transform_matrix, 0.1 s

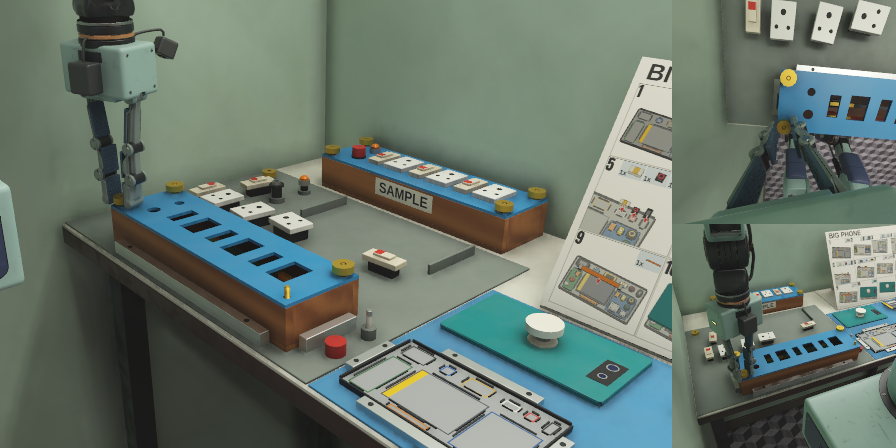R 333 201 881, 0 0 -100, 35 -94 0, 21. Base. Camera -69 -619 1200, 64 67 -38, 73 -68 2
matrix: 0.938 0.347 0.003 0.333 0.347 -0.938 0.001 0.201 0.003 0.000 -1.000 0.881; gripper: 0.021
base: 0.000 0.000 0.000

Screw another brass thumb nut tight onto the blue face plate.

matrix: 0.938 0.348 0.003 0.333 0.348 -0.938 0.001 0.201 0.003 0.000 -1.000 0.881; gripper: 0.032
